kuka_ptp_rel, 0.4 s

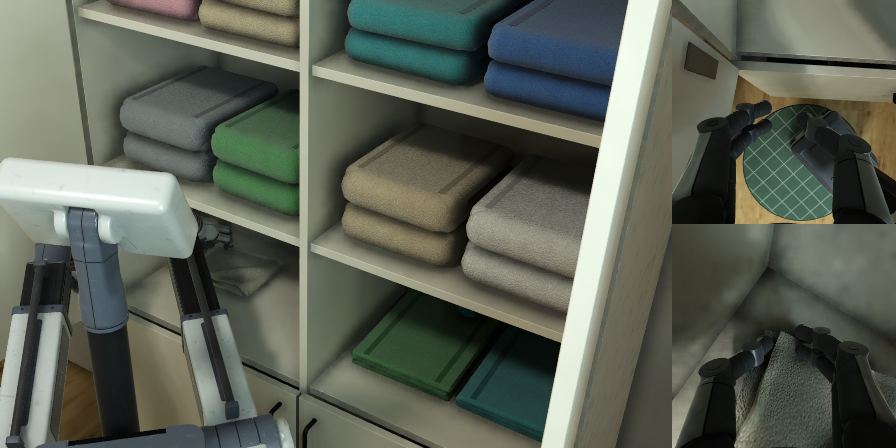R joints -5 96 263 -32 -64 113, 864 -213 891, 56 -43 -71, -31 -90 31, 24, tips 0 -21 146, 12 20 147, -12 20 146. L joints -7 112 79 13 -94 55, 576 52 947, 26 -26 -93, -71 -71 0, 26, tips 0 22 145, 12 -21 147, -12 -21 147. Torso joints 472. Camera -979 -85 2026, 84 -20 -51, -21 -98 2

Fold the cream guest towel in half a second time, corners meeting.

R: PTP_REL {A1 0.00, A2 -0.24, A3 0.4, A4 -0.06, A5 0.20, A6 0.14}
R: GRIP(23.8)
